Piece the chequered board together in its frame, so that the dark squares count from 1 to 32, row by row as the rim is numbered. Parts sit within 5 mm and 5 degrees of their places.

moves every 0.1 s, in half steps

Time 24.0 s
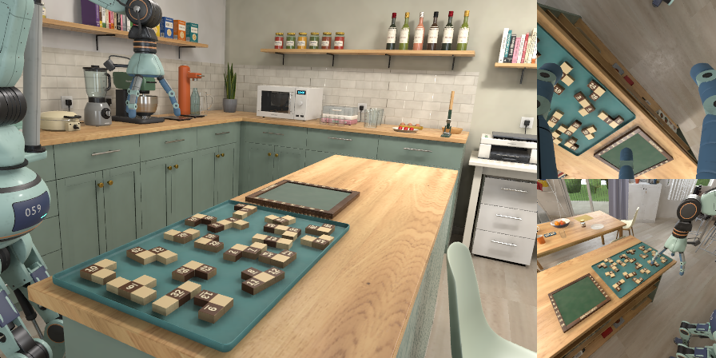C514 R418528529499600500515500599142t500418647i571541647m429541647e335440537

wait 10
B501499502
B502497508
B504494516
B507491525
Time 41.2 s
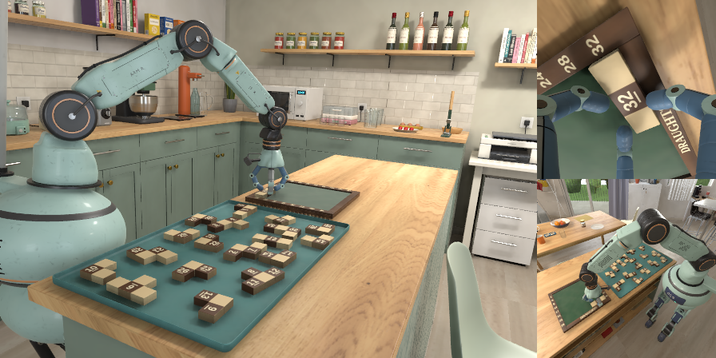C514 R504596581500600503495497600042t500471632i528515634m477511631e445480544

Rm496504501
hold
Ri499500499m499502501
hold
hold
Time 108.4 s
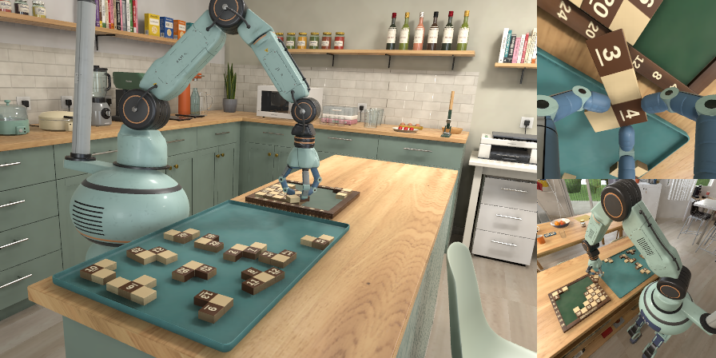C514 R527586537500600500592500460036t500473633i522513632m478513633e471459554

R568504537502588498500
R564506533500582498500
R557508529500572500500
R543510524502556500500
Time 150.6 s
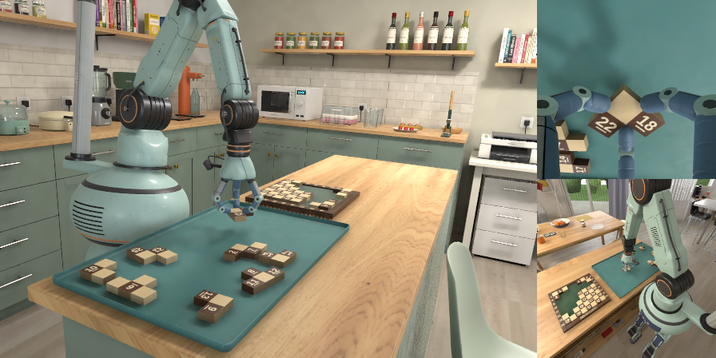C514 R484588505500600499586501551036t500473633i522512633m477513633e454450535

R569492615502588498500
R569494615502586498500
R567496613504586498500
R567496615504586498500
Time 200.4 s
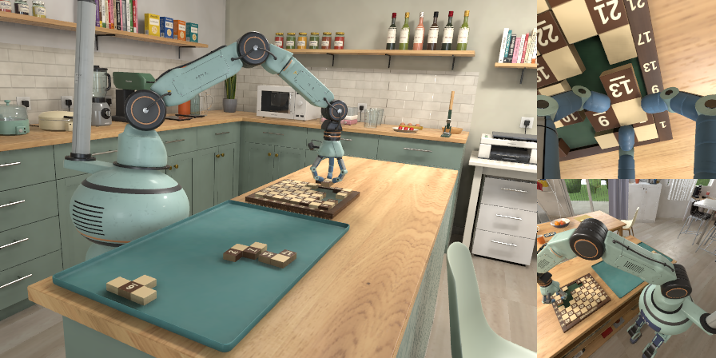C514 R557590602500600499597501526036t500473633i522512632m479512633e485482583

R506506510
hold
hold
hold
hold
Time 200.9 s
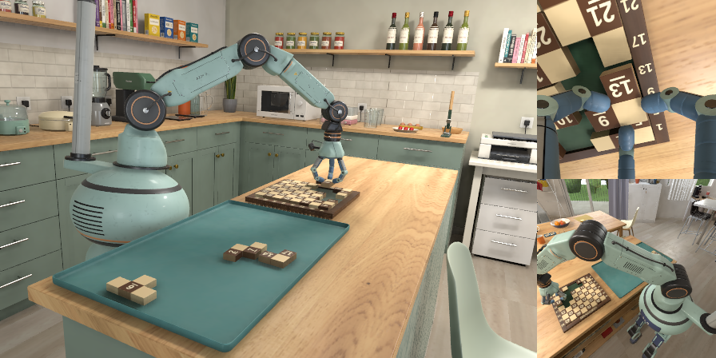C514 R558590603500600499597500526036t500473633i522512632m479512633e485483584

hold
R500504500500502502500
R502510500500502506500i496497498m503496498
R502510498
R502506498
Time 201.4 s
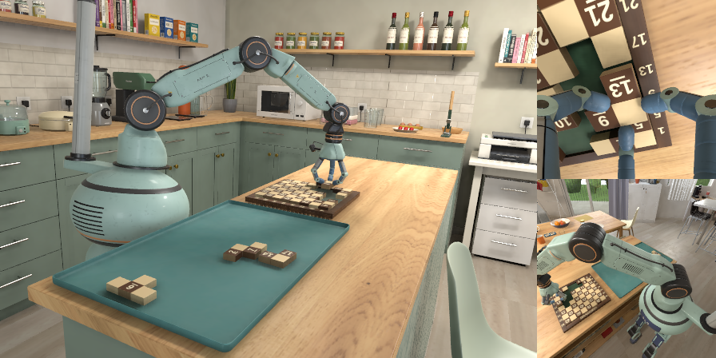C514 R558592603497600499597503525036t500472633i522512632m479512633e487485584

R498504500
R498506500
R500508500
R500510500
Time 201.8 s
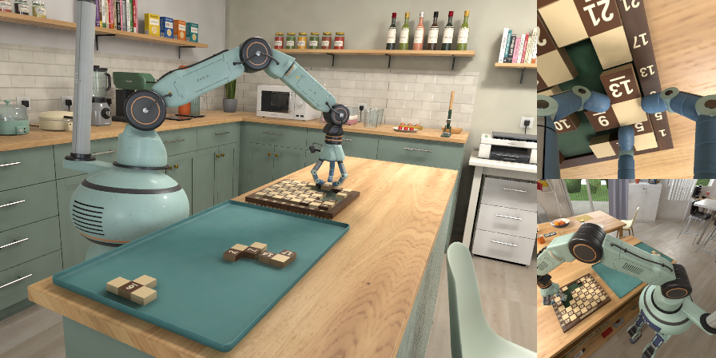C514 R558593603497600499597503525036t500472633i522513632m479512633e487486584

R500508500
R500506500
R502506502
hold
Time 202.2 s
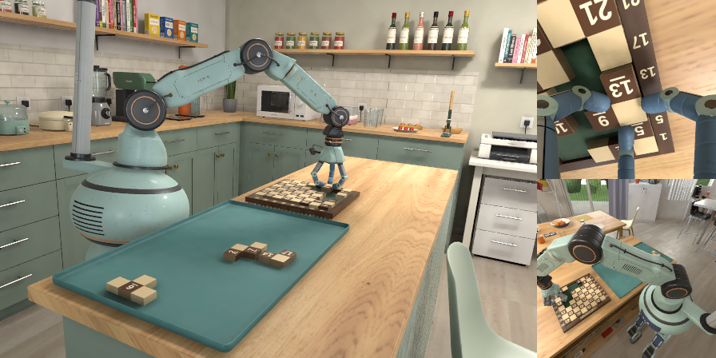C514 R558595603497600499597503525036t500472633i522513632m479512633e488487584

R502502502
R500502500
hold
hold
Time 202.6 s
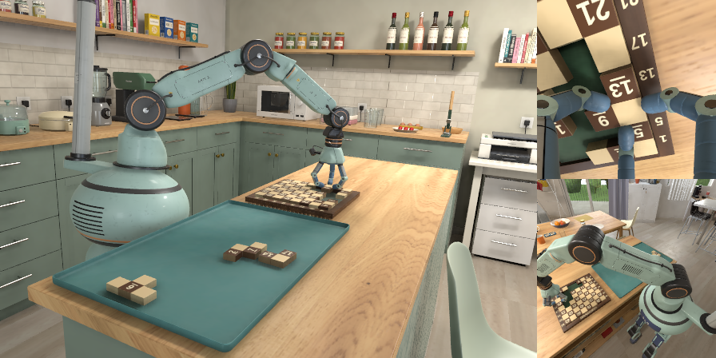C514 R558596603497600499597503525036t500472633i522513632m479512633e488487584

hold
Rt500503499i498498499m502498499
Rt500501500i500499500m500499500
Rt500498500i502501500m498501500
Rt500495500i504502500m496502500
Ri504503500m495503500
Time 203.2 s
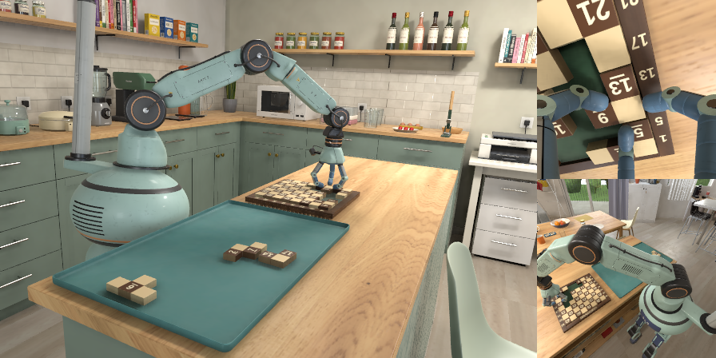C514 R558595603497600499597503525042t500469633i525514632m476513633e488487584

Rt500498500m496503500
hold
R500498500
R500492500
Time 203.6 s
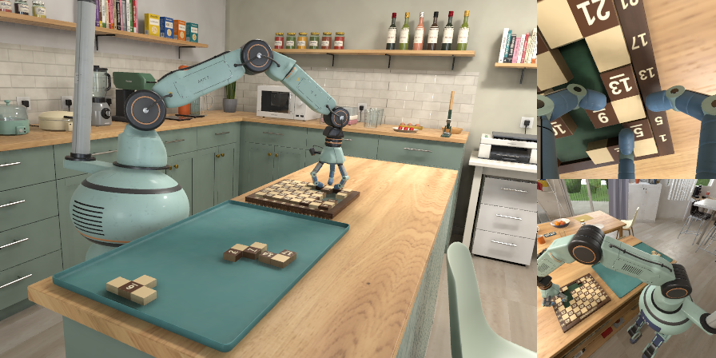C514 R558595603497600499597503525046t500468633i527515633m473515633e488487584

R500480500
R497474488t500500499
R488474463500498500500
R477480433500494500500
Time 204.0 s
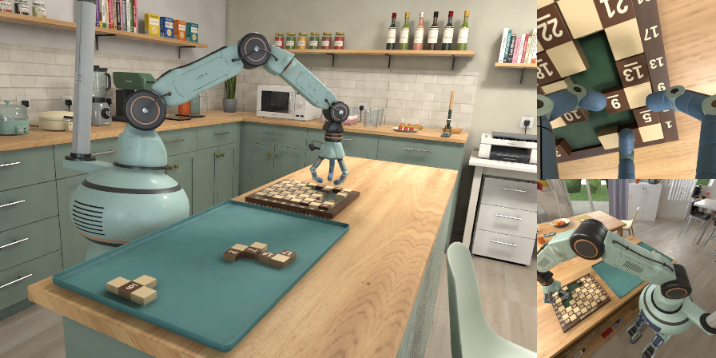C514 R557590600497600499597503526046t500469633i527515633m473516633e486482582

R469484402500492500500
R461488384498490500500
R458490378498488500500
R458494378500488500500
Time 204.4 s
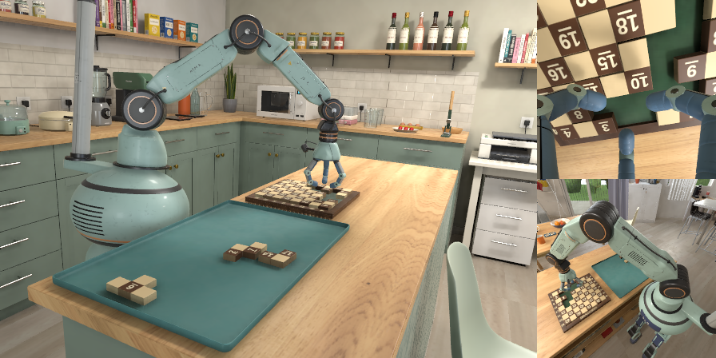C514 R548587573498600499594502534046t500468632i527515633m473516633e481472572

R458496374500488500500
R458496374498490500500
R458496374498490500500
R458500376498488502500
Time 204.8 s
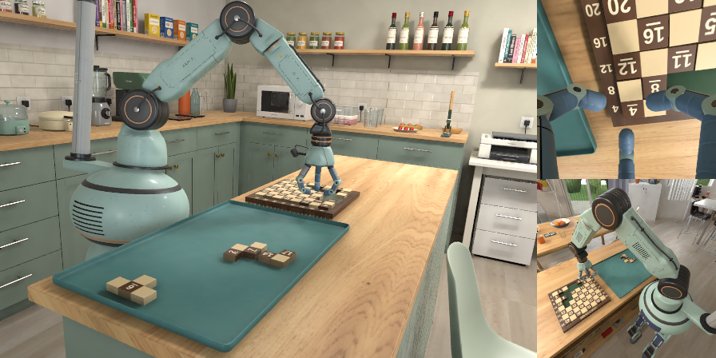C514 R539587545499600500591501542046t500468632i527515633m473516633e477465559

R458500376498488500500
R458500376500490500500
R458500374500490500500
R458504376498488500500
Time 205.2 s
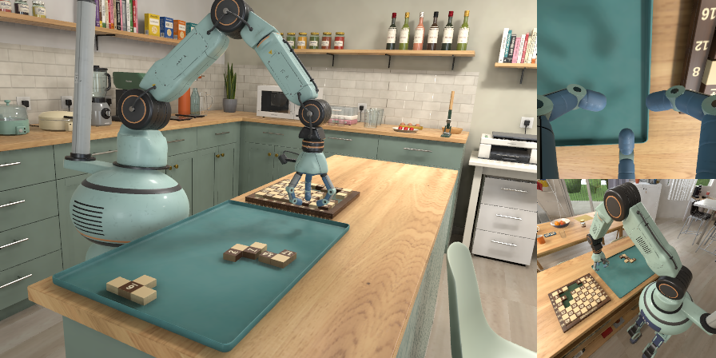C514 R531587521499600500588500548046t500468632i527515633m473516633e474463545

R458504376498488500500
R458504376498488502500
R458504376498490502500
R458506376498490500500
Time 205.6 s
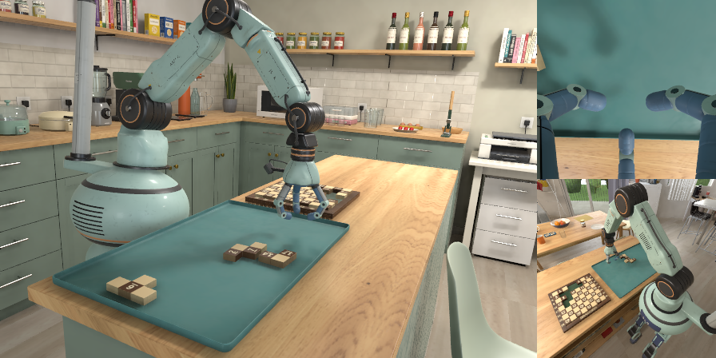C514 R521588490499600500582501557046t500468632i527515633m473516633e471464530

R460508376498488500500
R462510382498488500500
R463510392500490500500
R468510410500492500500
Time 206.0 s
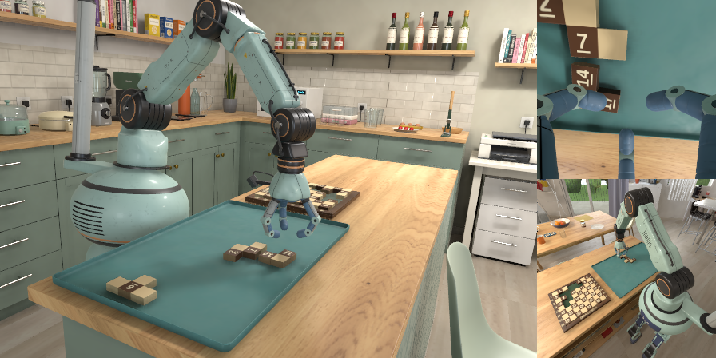C514 R513590466500600501577500563046t500468632i527515633m473516633e468469515

R475512429498494500500
R483512447498496500500
R490512467
R495510484
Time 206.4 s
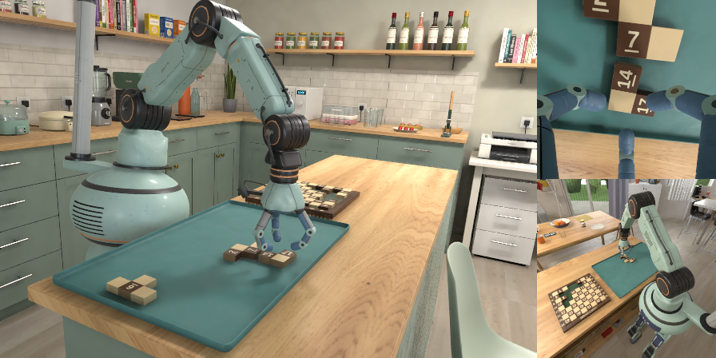C514 R510592456500600500576500565046t500468632i527515633m473516633e467474507

R498506494
hold
hold
R500512502500498500500
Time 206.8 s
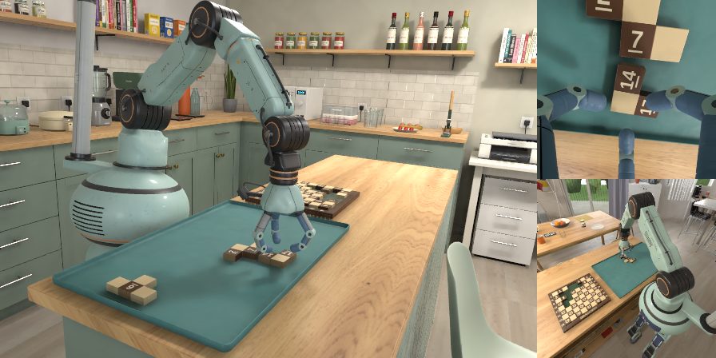C514 R510593455500600500576500565046t500468632i527515633m473516633e467474507

R500522502
R502524500
R502518500
R500514500
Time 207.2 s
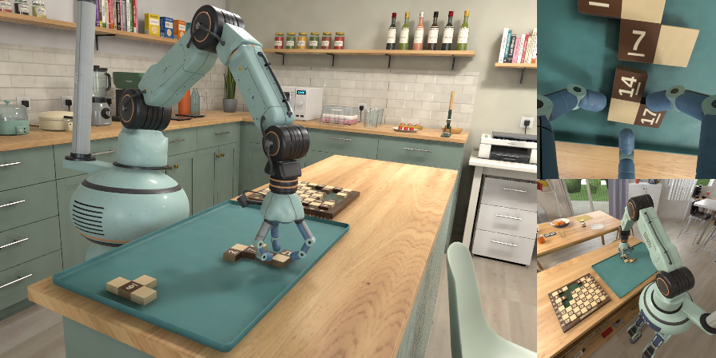C514 R510598455500600500575500566046t500468632i527515633m473516633e468477506

hold
R500502500
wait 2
Rt500504500i496498500m505497499
hold
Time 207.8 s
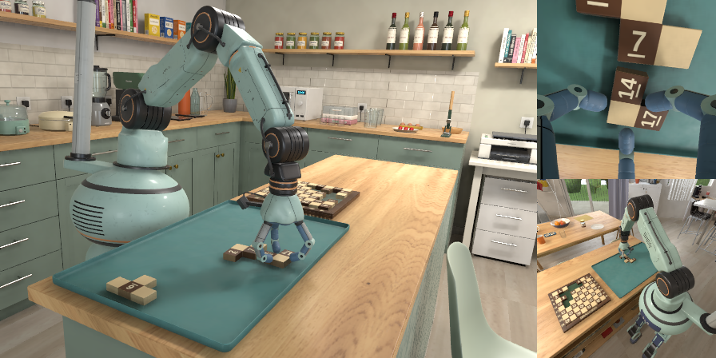C514 R510598455500600500575500566042t500470632i525514633m475514633e468477505

Ri496498500m505497500
Rt500506500i496497500m504498500
Ri496497500m504498500
Rt500501501i500501500m500500499
Rt500501499i496498498m504498498
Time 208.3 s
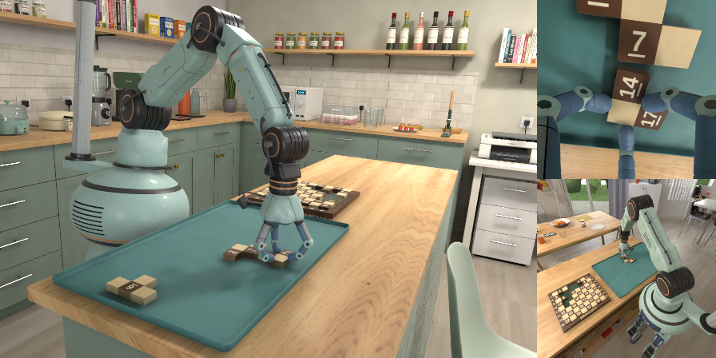C514 R510598455500600500575500566036t500474633i523513633m478513633e468477505

Rt500502497i494497496m506497496
Rt500502498m506497497
hold
hold
R500482500
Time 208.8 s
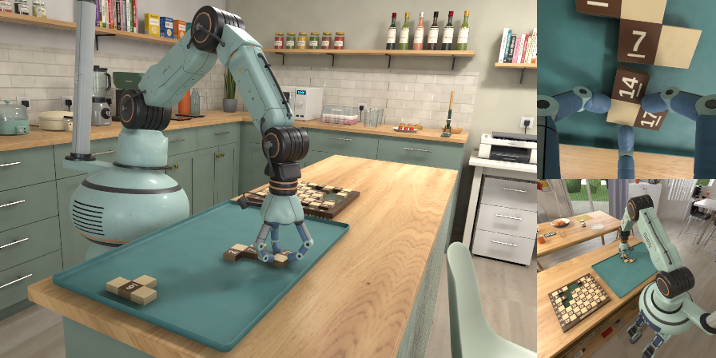C514 R510598455500600500575500566036t500474632i523513633m478512633e468477505

R500464504498498500500
R507464526500492500500
R513474555500482500500
R522480583500472500500
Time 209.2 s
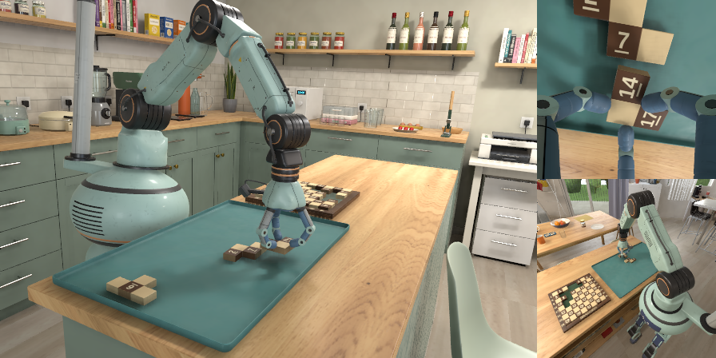C514 R511592459500600500572500569036t500474632i523513633m478512633e467471511

R529484606500466500500
R532486620500462500500
R532488622502460500500
R532490624502458500500
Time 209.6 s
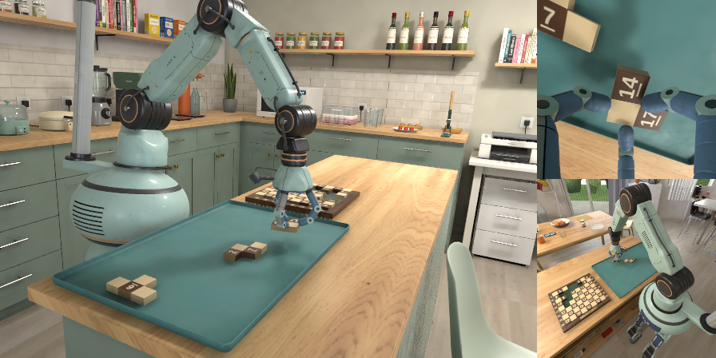C514 R518588486500600499548500588036t500474632i523513633m478512633e469464526

R532492622502460500500
R534494622502460500500
R532494620500460500500
R532496624500460500500
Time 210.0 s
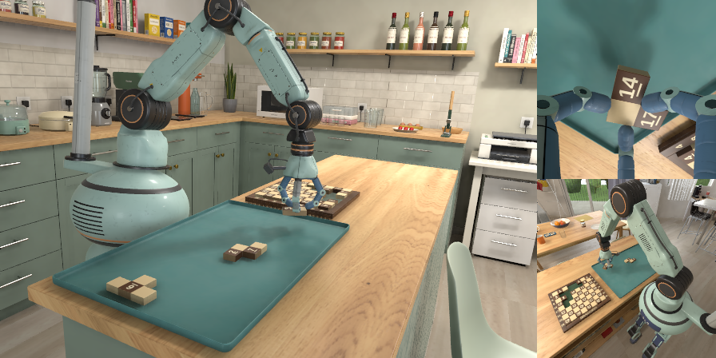C514 R524587512500600499519501598036t500474632i523513633m478512633e471461541

R532496622502460500500
R532498622502460500500
R534498622502460500500
R532498622502460500500
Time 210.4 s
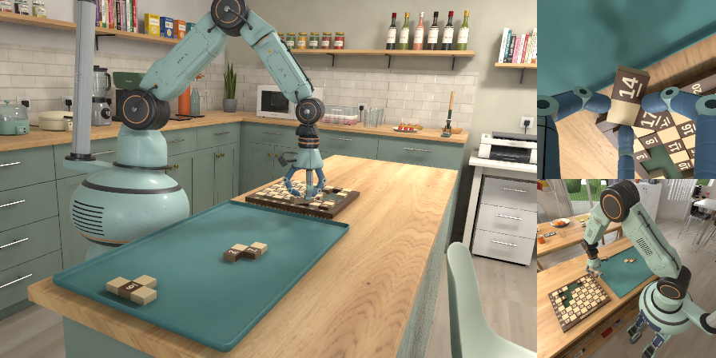C514 R530587536500600499493501600036t500474632i523513633m478512633e473460555

R532500622502460500500
R532500620502460500500
R534502622502460500500
R532504622502460500500
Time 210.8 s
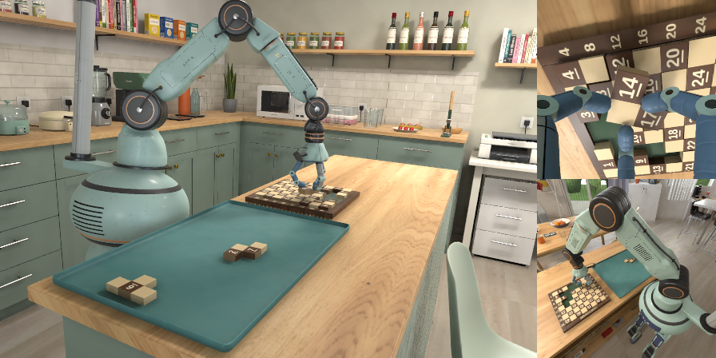C514 R538586566500600500459500591036t500474632i523513633m478512633e475464567

R532506620502460500500
R529506610502464498500m506499498
R525508595500468498500
R520508577500474500500
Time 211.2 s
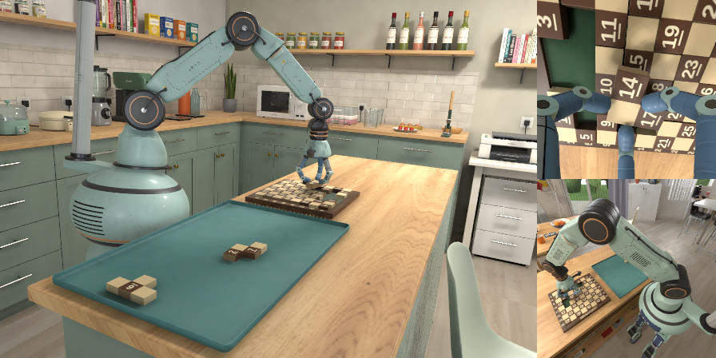C514 R544588590500600500436500576036t500474632i523513633m478512633e478470579

R515510561502482500500
R510510539502488500500
R507508520502492498500
R502506508
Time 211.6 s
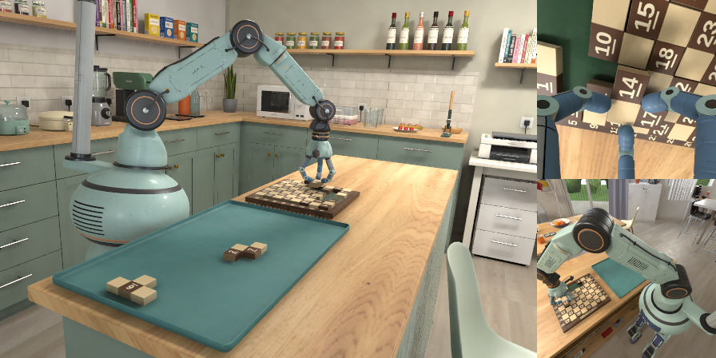C514 R546590599500600500428500570036t500474632i523513633m478512633e480474583

hold
R500500500
hold
hold
R500504500
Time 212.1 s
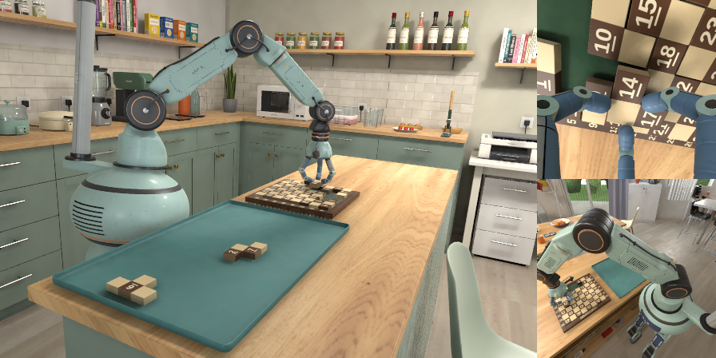C514 R547590600500600501428500569036t500474632i523513633m478512633e480474583

R500508500500502502500
R500508500
R502506500
R500506500
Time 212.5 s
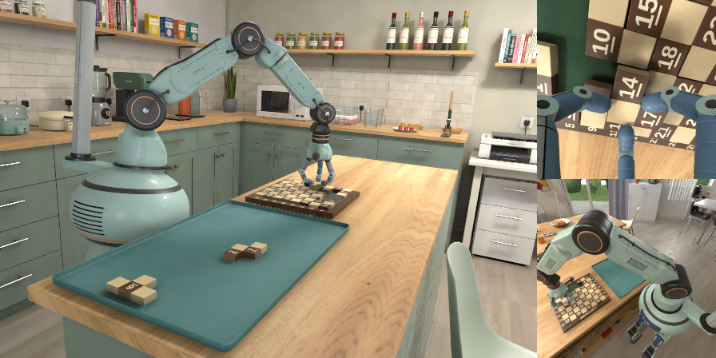C514 R547592600499600501428499570036t500474632i523513633m478512633e480475583

R500506500
R500508500
R500510500
R500512500
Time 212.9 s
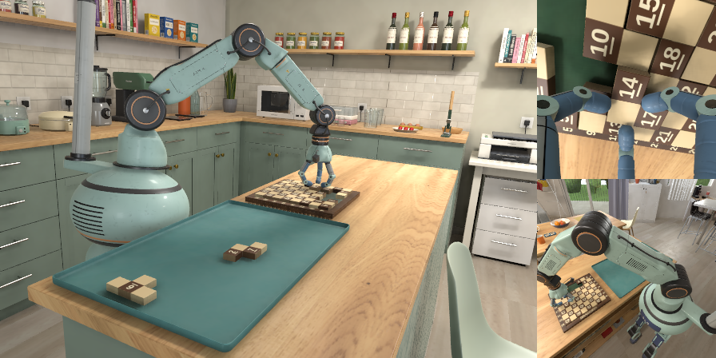C514 R547594600499600501428499570036t500474632i523513633m478512633e481476583

R500512500
hold
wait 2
R500500500t500502499i496499498m503499499
Rt500501500i499500500m501500500
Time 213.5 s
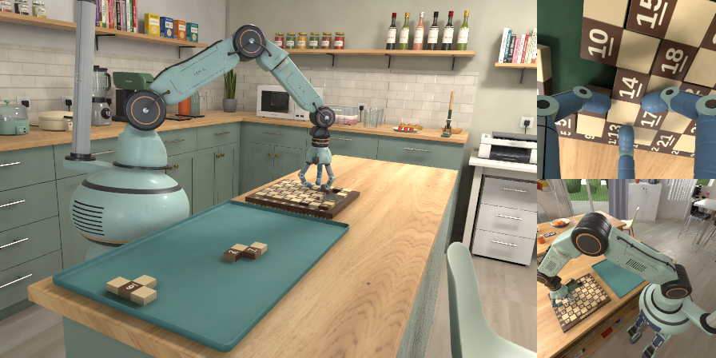C514 R547595600499600501428499570036t500474632i523513633m478512633e482477583

Rt500498500i502501500m498501500
Rt500496500i504502500m496502500
Rt500494500i505503500m494503500
Rt500496500m496503500
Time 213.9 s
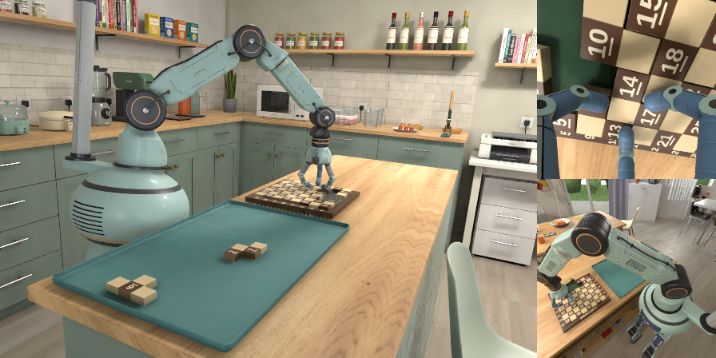C514 R547595600499600501428499570041t500471632i525514633m476514633e482477583

hold
hold
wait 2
R500494500
R500480500
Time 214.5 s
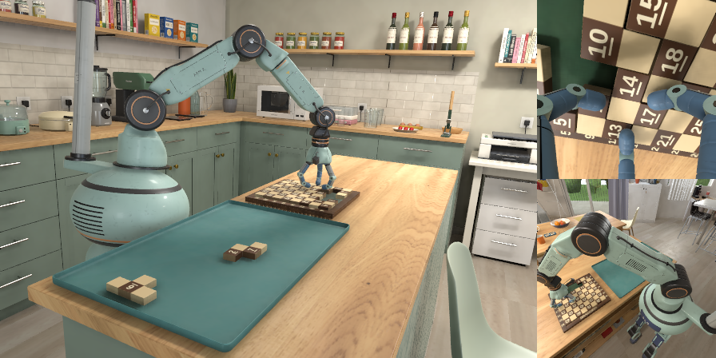C514 R547595600500600501428499570048t500468632i528516633m473516633e481476583

R494472492500502500500
R479476469500506500500
R465482442500512500500
R452486414500518500500
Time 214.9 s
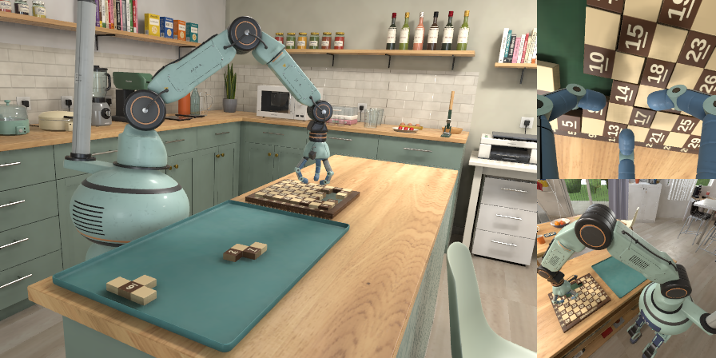C514 R543590593500600501432499573048t500468632i528516633m473516633e478470580

R441490397500520500500
R435492391500522500500
R435494391500524502500
R435496387500524502500
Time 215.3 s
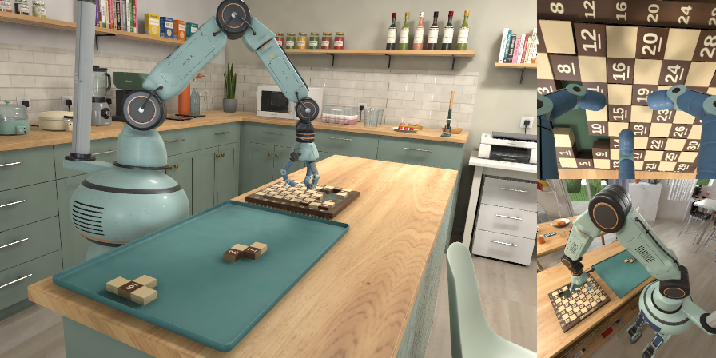C514 R530588570500600502445499583048t500468632i528516633m473516633e471460569

R435496387498524502500
R435496389498522500500
R435498391498522500500
R435498389498524502500
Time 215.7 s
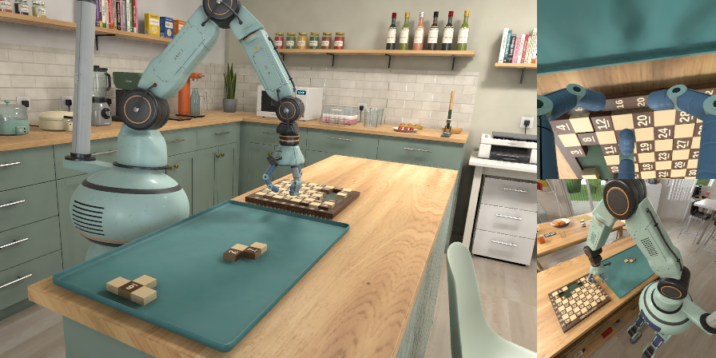C514 R516587546501600502460499592048t500468632i528516633m473516633e465454558

R435500389498524502500
R435500387498524502500
R435500389498524502500
R435500387498524502500
